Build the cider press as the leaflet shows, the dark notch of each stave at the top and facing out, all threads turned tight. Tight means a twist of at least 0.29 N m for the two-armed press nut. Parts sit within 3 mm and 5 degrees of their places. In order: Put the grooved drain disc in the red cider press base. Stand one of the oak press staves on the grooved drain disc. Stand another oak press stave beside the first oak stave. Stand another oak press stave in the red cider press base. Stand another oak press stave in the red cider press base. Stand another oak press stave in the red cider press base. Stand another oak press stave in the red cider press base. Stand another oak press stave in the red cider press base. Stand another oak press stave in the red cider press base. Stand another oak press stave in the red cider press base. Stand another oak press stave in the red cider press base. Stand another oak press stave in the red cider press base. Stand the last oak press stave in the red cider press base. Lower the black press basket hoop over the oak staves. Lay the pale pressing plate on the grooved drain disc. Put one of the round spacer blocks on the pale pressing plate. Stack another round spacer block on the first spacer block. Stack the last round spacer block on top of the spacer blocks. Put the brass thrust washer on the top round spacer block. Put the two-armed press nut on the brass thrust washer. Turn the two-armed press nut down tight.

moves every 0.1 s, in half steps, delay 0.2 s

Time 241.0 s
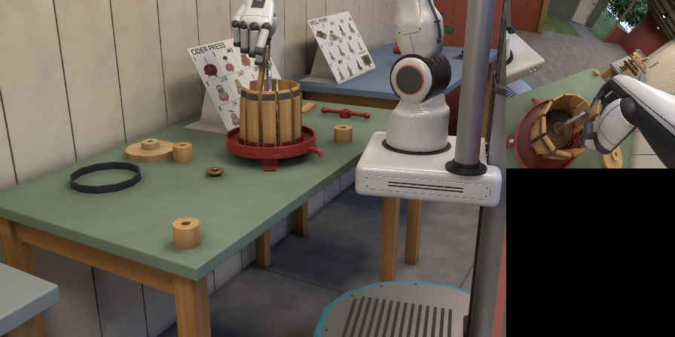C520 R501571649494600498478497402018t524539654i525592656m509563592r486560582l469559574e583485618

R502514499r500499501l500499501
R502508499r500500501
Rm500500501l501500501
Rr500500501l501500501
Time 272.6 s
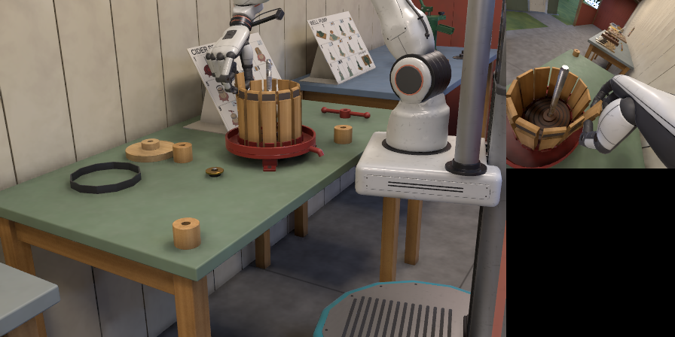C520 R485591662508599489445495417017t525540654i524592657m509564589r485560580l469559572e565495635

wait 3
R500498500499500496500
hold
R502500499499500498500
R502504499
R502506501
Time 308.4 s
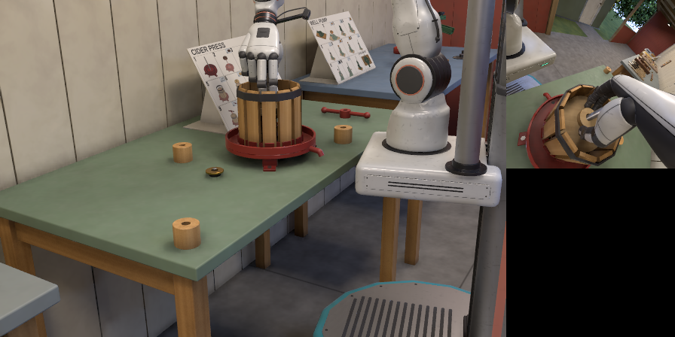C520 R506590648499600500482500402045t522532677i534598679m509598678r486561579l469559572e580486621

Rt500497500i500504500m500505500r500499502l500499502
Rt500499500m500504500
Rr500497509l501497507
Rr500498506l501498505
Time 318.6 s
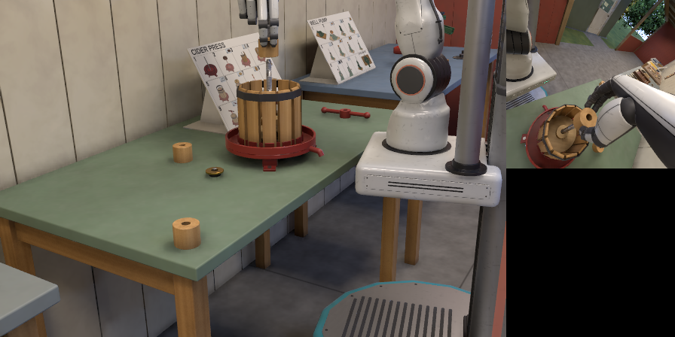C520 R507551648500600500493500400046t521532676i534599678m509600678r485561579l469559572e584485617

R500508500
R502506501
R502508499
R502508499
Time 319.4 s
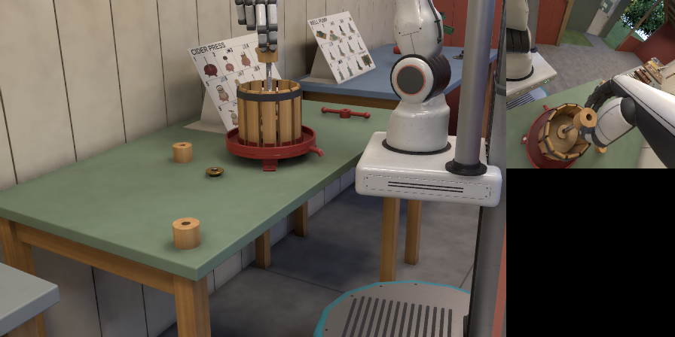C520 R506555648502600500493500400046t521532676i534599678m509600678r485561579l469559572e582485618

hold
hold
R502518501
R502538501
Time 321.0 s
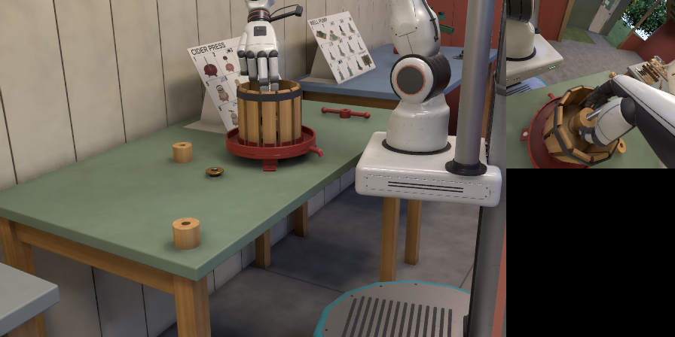C520 R506589648502600500493500400046t521532677i534599678m509599678r485561579l469559572e577487622

Rt502514498m500494499
hold
Rt501507499i500496499m500497499
Rt499500500i500499500m500500499
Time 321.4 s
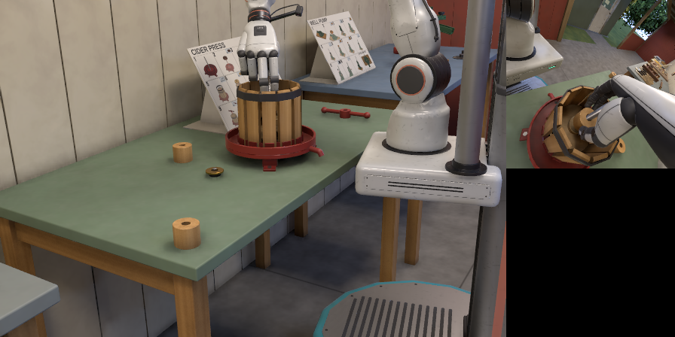C520 R506588648502600500493500400046t521532677i534599678m509599678r485561579l469559572e577487622

R502496501t499499500i500501500m500501500
R502494501t499499500i500502500m500502500
Rt500498500i500503500m500503500
Rt500498500i500503500m500503500
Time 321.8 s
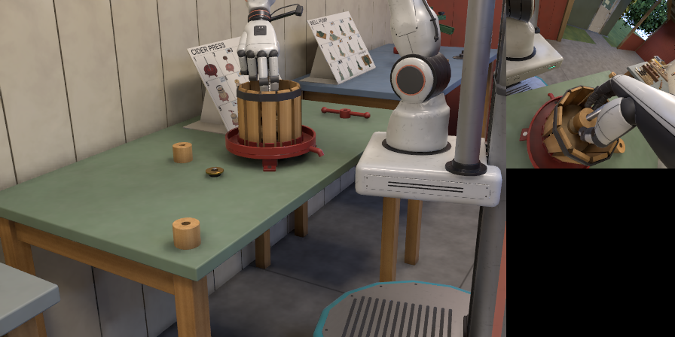C520 R506588648502600500493500400049t521530677i534600678m509600678r485561579l469559572e577487622

Rt500497500i499505500m500504500r500498505l501498505
hold
Rr500497510l501497508
Rl500499505
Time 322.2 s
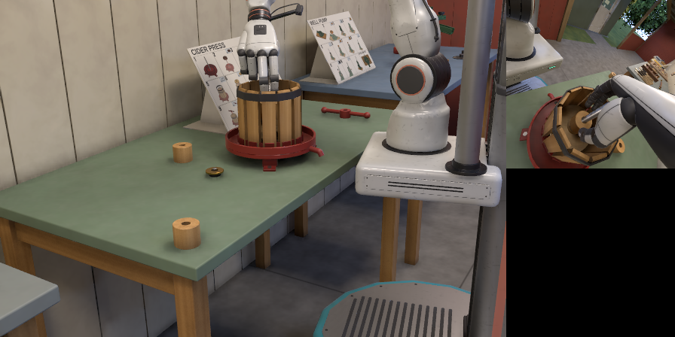C520 R506588648502600500493500400055t521528677i534604678m509604678r485560582l469558574e577487622

R502490499r500500505l500500504
R502476499t501500500r500500503l501500502
R500464500r500500503l501500502
R500458500l501500502
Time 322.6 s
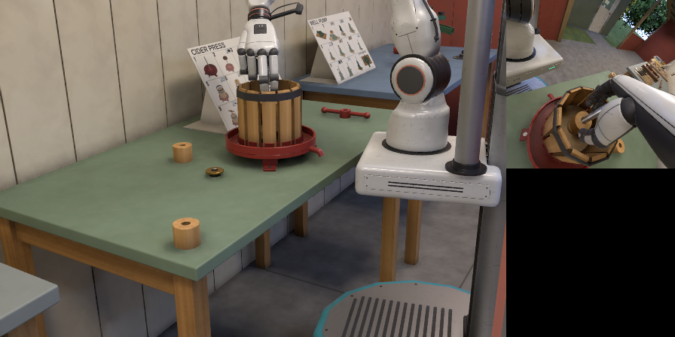C520 R506586648502600500493500400057t521527677i533606678m509605678r486558590l469557581e577487622

R502450501r500500502l500500502
R502442501r500499502
R502434501t500495500i500505500m500505500l501499501
R502428501t500494500i500506500m500507500l501499501
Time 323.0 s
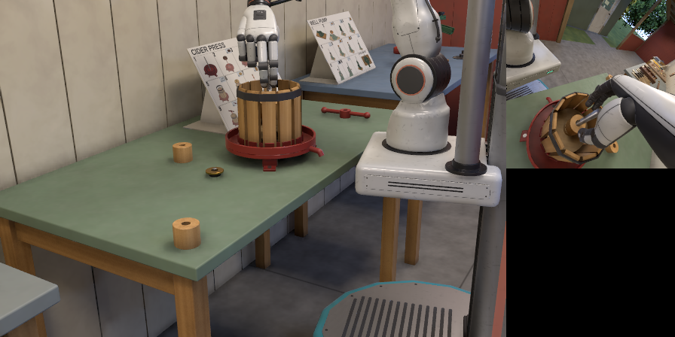C520 R506576648501600500493500400057t521527677i533606678m509605678r486558593l469556583e580486620

R498424501
R496420501499502498500
R484442499497504497500
R464476496495510496500
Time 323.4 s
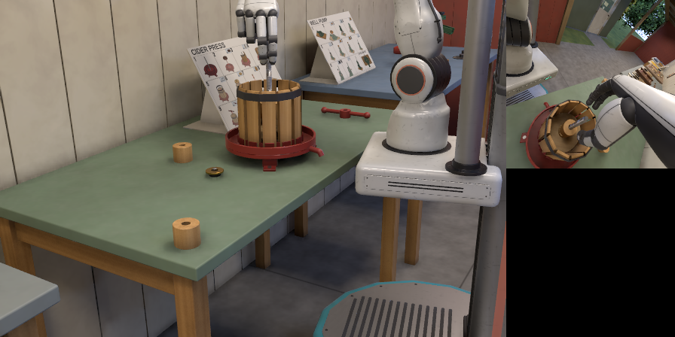C520 R506560648501600500493500400069t521522677i533611678m509612678r486557594l470555584e582486618

R440516493493516494500
R420548489493520494500
R410568488495520496500
R408576488498520499500
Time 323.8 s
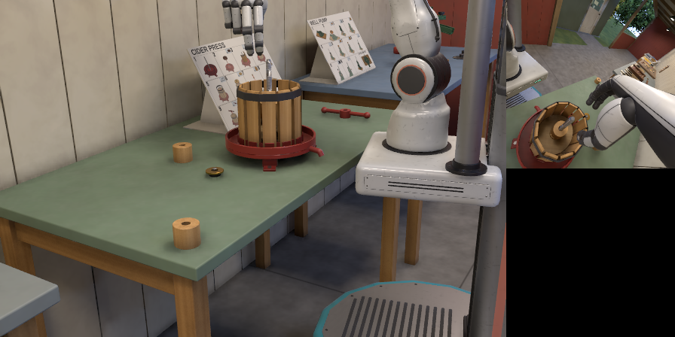C520 R498556647503600497486497401069t521521677i533612678m509612678r486557594l470555584e577487621

R410578488500522500500
R410582486501522502500
R412584487505520506500
R414584488506520508500
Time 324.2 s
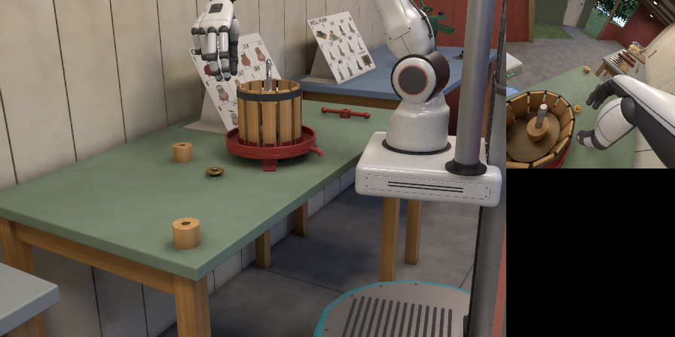C520 R476574645507599493469495405069t521521677i533612678m509612678r486557594l470555584e564493628

R416586488506520508500
R422586488508518509500
R428592490508516509500
R440594491508512509500
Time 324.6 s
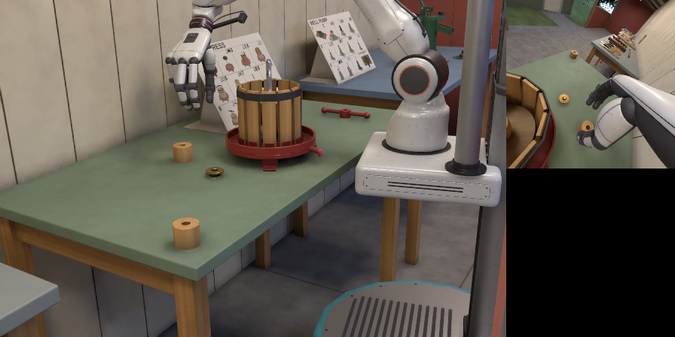C520 R457593643505600495455498411069t521521677i533612678m509612678r486557594l470555584e552500631

R459586492506508508500
R480564496504504507500
R496540501
R500516500503502505500
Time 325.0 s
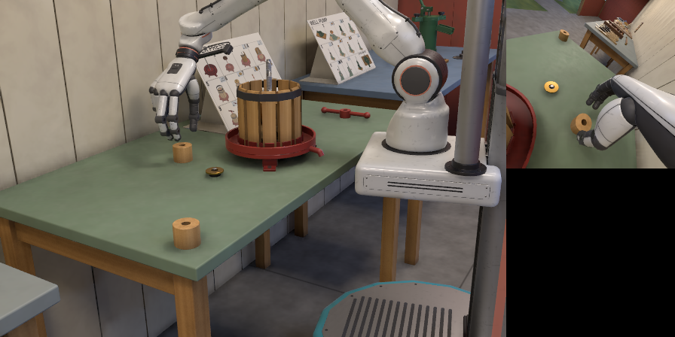C520 R445612641502600499449500414069t521521677i533612678m509612678r486557594l470555584e543508632

hold
hold
hold
R499508502
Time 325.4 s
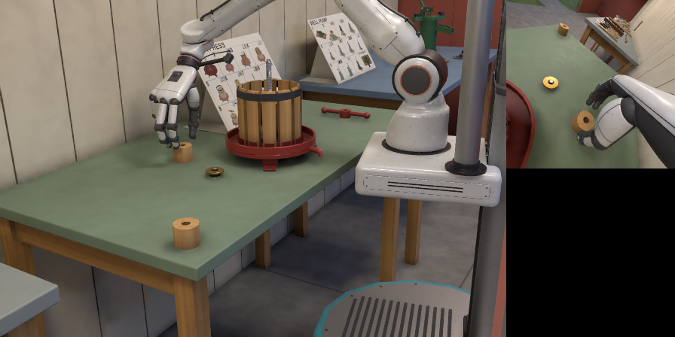C520 R445616641500600500448500415069t521521677i533612678m509612678r486557594l470555584e542508632

R497516503
R499520504
R501518502
R502514501
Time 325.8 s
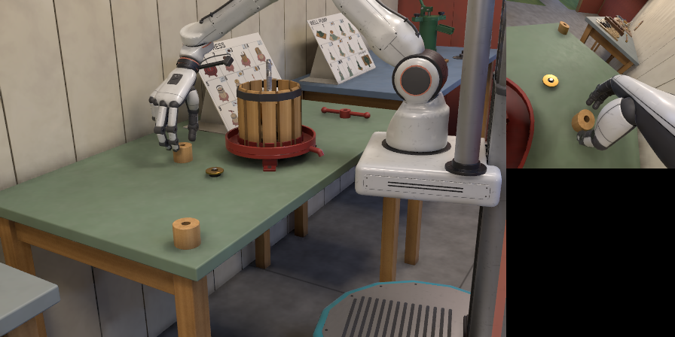C520 R444618642500600500448500415069t521521677i533612678m509612678r486557594l470555584e541509633

R502506499
R502500499
hold
hold
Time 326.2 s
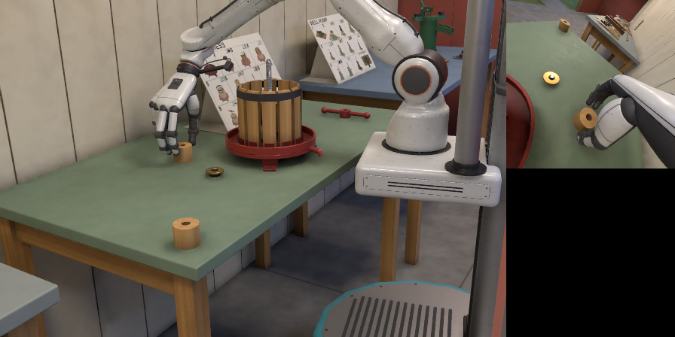C520 R444621642500600500448500415069t521521677i533612678m509612678r486557594l470555584e540511633

Rt500508500i500494500m500494500
Rt500513500i500489500m500489500
Rt500514500i500487500m500488500
Rt500511500i500488500m500488500
Rt500502499i500498499m500499499r500501499
R502500501t501507498i500498499m500499499r500501496l500501497
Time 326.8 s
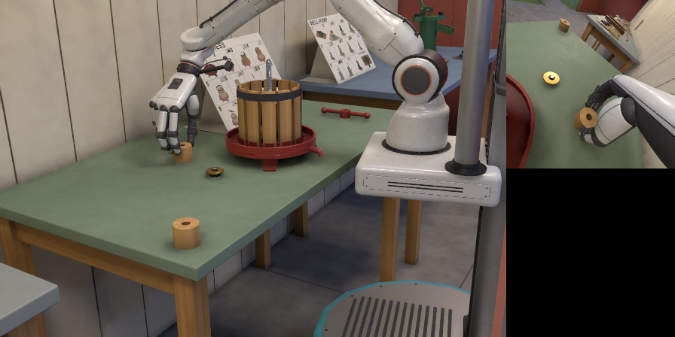C520 R444621642500600500448500415049t521532677i533602678m509603678r486557594l470555584e540510633

Rt501513496i499496498m500497497r500500496l501501496
Rm500496499r500500496
Rt501512498i499493499m500494499r500500496l501501496
Rr500500496
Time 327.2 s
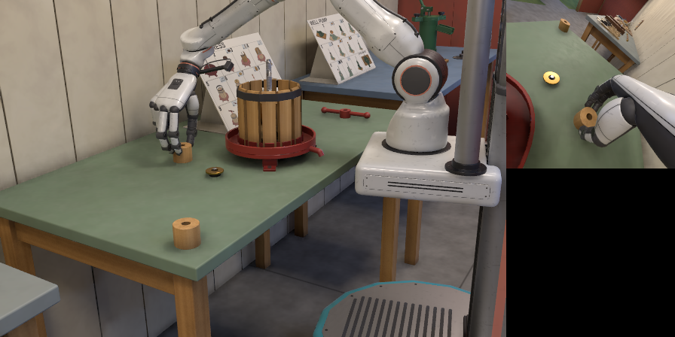C520 R444621642500600500448500415047t522533676i534601678m509602678r486557591l470556582e540511633

Rr500501496l501501497
Rr500501496l500501497
hold
R502488501r500501496l500501497
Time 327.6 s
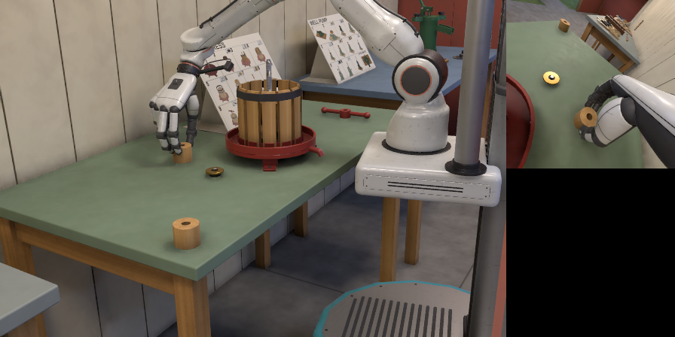C520 R444621642500600500448500415046t521533676i534601678m509601678r486557587l470557578e540511633

R504468501
R512442501498498499500r500501497l500501497
R526418503496496499500r499502498
R540402507494496498500
